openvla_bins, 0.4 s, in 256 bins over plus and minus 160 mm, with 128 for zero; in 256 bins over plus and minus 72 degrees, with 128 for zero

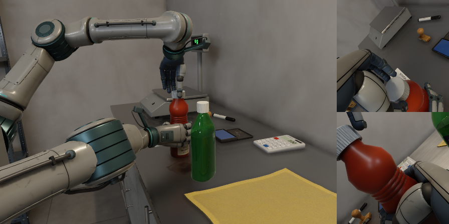R 51 45 882, 35 -15 92, 94 4 -35, 34, tips 16 21 120, 21 73 122, 4 65 121, -13 70 119, -28 90 104. L 32 -66 826, 5 96 26, 8 26 -96, 49, tips 15 -15 122, 21 -80 123, 4 -80 123, -12 -80 120, -27 -79 107. Camera 374, -5 -96 -26

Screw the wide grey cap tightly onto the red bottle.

128 128 128 128 128 128 51 128 128 128 128 128 128 128 128 128 128 128 128 128 128 128 127 130 127 128 128 128 50 130 109 123 127 138 126 128 135 126 128 132 128 128 131 129
